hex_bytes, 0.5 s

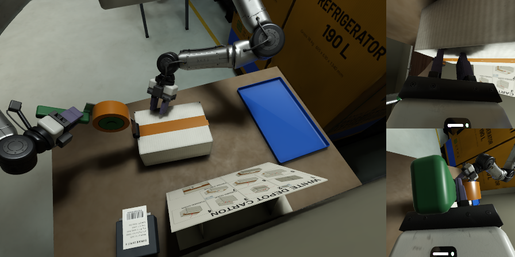R -341 539 341, 36 36 86, 54 -83 12, 22. L -118 672 464, -26 79 -56, 90 -1 -43, 30. Base. Camera 808, 2 87 49, 100 -2 0

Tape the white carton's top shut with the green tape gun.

8248047DD800800800FFF800800800800800800AE4800800800
